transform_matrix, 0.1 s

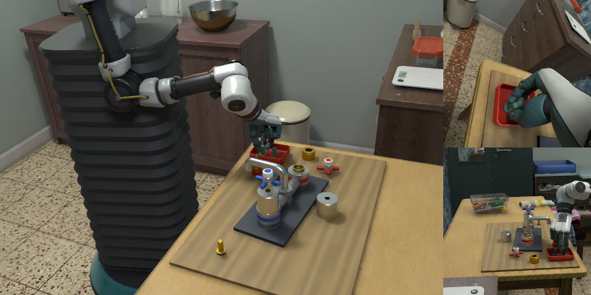R 421 -154 46, 0 -1 -100, 63 78 0, 8, tips 15 34 125, 24 55 126, 7 57 125, -10 41 59, -22 41 54. Base. Camera 512 -1253 682, -16 85 -50, 99 15 -7
matrix: -0.780 0.626 0.003 0.421 0.626 0.780 -0.007 -0.154 -0.007 -0.004 -1.000 0.046; gripper: 0.008; thumb: 0.015 0.034 0.125; index: 0.024 0.055 0.126; middle: 0.007 0.057 0.125; ring: -0.010 0.041 0.059; little: -0.022 0.041 0.054
base: 0.000 0.000 0.000

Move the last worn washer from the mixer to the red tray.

matrix: -0.774 0.633 0.002 0.421 0.633 0.774 -0.006 -0.154 -0.006 -0.003 -1.000 0.061; gripper: 0.026; thumb: 0.015 0.026 0.125; index: 0.025 0.068 0.126; middle: 0.006 0.067 0.125; ring: -0.010 0.040 0.063; little: -0.022 0.041 0.056
